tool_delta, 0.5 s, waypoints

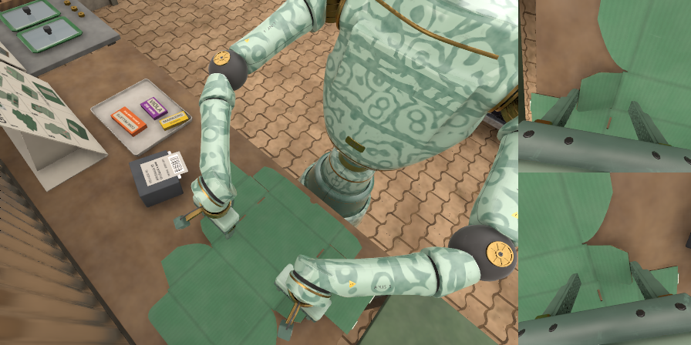R -62 723 275, -3 100 3, -73 -5 68, 79. L 135 723 88, 3 100 -4, -73 5 69, 80. Base. Camera 773, 6 85 52, 100 -7 0

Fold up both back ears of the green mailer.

R500520530525499500491 L499480530476500500490 B500500500
